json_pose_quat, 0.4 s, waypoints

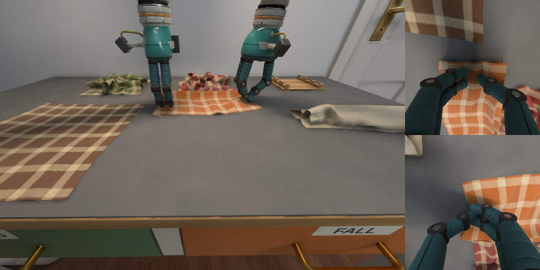R 564 -126 193, -1 6 -100, -23 97 6, 0, tips 0 0 141, 12 3 144, -12 0 143. L 540 91 196, -1 0 -100, 100 6 -1, 13, tips 0 16 145, 12 -15 147, -12 -15 147. Base. Head 0 35. Camera 187 0 330, 82 0 -57, 0 -100 0
{"right": {"position": [0.564, -0.126, 0.193], "rotation": [0.001, 0.114, -0.993, -0.028], "gripper": 0.000, "thumb": [0.000, 0.000, 0.141], "index": [0.012, 0.003, 0.144], "middle": [-0.012, 0.000, 0.143]}, "left": {"position": [0.540, 0.091, 0.196], "rotation": [0.005, -0.684, -0.729, 0.004], "gripper": 0.013, "thumb": [0.000, 0.016, 0.145], "index": [0.012, -0.015, 0.147], "middle": [-0.012, -0.015, 0.147]}, "base": [0.000, 0.000, 0.000], "head": [0.001, 0.610]}

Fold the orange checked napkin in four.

{"right": {"position": [0.564, -0.126, 0.197], "gripper": 0.017, "thumb": [0.000, -0.018, 0.146], "index": [0.012, 0.017, 0.147], "middle": [-0.012, 0.016, 0.147]}, "left": {"position": [0.540, 0.091, 0.195], "gripper": 0.014, "thumb": [0.000, 0.016, 0.146]}}
